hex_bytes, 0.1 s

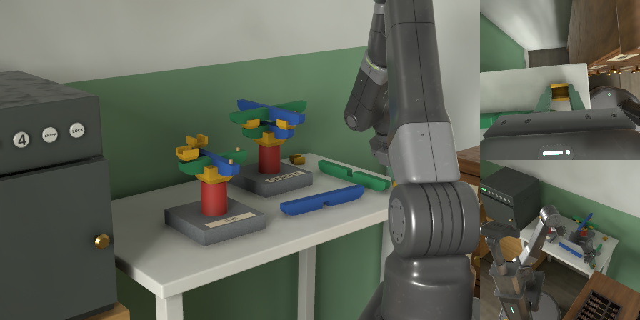R 379 512 1531, 29 93 23, 61 0 -79, 32. Base. Camera 1310, 0 28 96, 100 1 0

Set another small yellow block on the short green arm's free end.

81C7F77AC800800800FF8800800800
